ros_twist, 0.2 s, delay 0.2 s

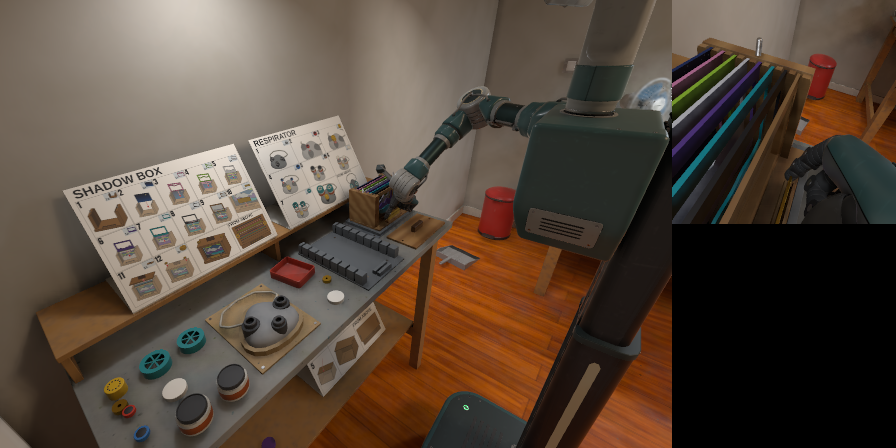R 541 -235 891, 43 -2 -90, -5 -100 0, 53, tips 14 1 125, 14 93 126, 6 45 63, -10 43 56, -22 42 51. Base. Camera 24 702 1447, 56 -66 -50, -77 -63 -4

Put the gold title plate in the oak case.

twist: {linear: {x: 0.000, y: 0.000, z: 0.000}, angular: {x: 0.00, y: 0.00, z: 0.00}}
gripper: {position: 0.058}
thumb: {thumb_x: 0.000, thumb_y: -0.007, thumb_z: -0.001}
index: {index_x: 0.000, index_y: 0.014, index_z: -0.001}
middle: {middle_x: 0.000, middle_y: 0.000, middle_z: 0.000}
ring: {ring_x: 0.000, ring_y: 0.000, ring_z: 0.000}
little: {little_x: 0.000, little_y: 0.000, little_z: 0.000}
cmd_vel: {linear: {x: 0.000, y: 0.000}, angular: {z: 0.00}}
